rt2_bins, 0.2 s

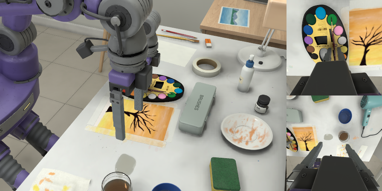R 523 -136 984, 0 0 -100, 0 -100 0, 80. L 418 221 776, 0 0 -100, 11 -99 0, 20. Camera 712 -529 1416, -29 71 -65, 92 38 1

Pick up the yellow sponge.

0 128 128 138 128 128 128 0 128 128 138 128 128 128 192
